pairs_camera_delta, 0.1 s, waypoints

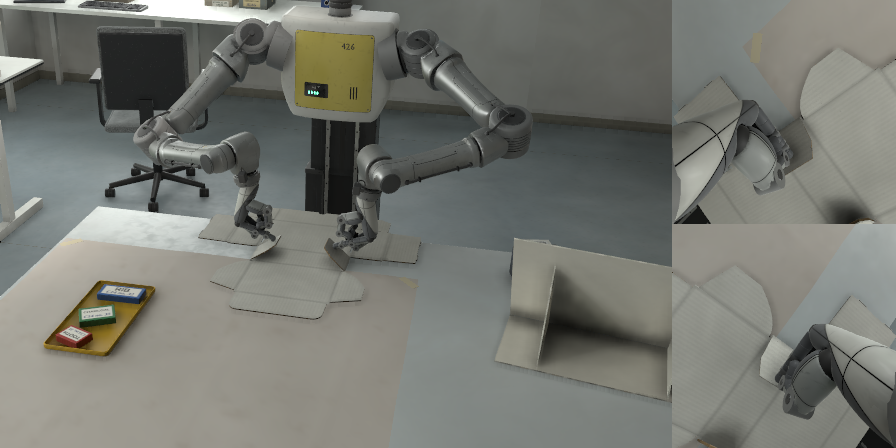R -162 31 2041, 71 68 18, -68 59 43, 0, tips 22 48 87, 19 50 134, 7 47 80, -11 44 71. L 4 51 2015, -75 51 41, -63 -75 -22, 0, tips 22 -48 87, 19 -50 134, 6 -47 80, -11 -43 71. Base. Camera 975, 3 -90 -44

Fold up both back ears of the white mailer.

R: position x=+12 y=+19 z=+6 rotation rx=-0.2 ry=-0.5 rz=+0.5 grip=+1 thumb thumb_x=+0 thumb_y=+0 thumb_z=+0 index index_x=-1 index_y=+1 index_z=+1 middle middle_x=+0 middle_y=+0 middle_z=+0 ring ring_x=+0 ring_y=+0 ring_z=+0 | L: position x=-13 y=+17 z=+11 rotation rx=-0.2 ry=+0.0 rz=-0.9 thumb thumb_x=+0 thumb_y=+0 thumb_z=+0 index index_x=+0 index_y=-2 index_z=+1 middle middle_x=+1 middle_y=+1 middle_z=+0 ring ring_x=+0 ring_y=+0 ring_z=+0 | base forward=+0 left=+0 turn_left=+0.0
